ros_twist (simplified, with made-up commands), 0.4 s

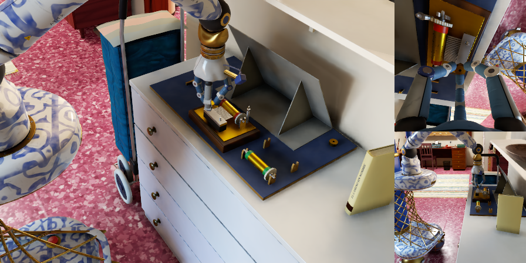R 566 99 95, 1 1 -100, -100 -8 -1, 17, tips 0 -17 146, 14 8 146, -14 7 146. Base. Camera 292 -791 801, 20 73 -66, 97 -24 3

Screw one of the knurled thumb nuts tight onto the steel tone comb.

twist: {linear: {x: 0.000, y: 0.000, z: -0.018}, angular: {x: 0.00, y: 0.00, z: 0.00}}
gripper: {position: 0.002}
thumb: {thumb_x: 0.000, thumb_y: 0.000, thumb_z: 0.000}
index: {index_x: 0.000, index_y: 0.000, index_z: 0.000}
middle: {middle_x: 0.000, middle_y: 0.000, middle_z: 0.000}
cmd_vel: {linear: {x: 0.000, y: 0.000}, angular: {z: 0.000}}
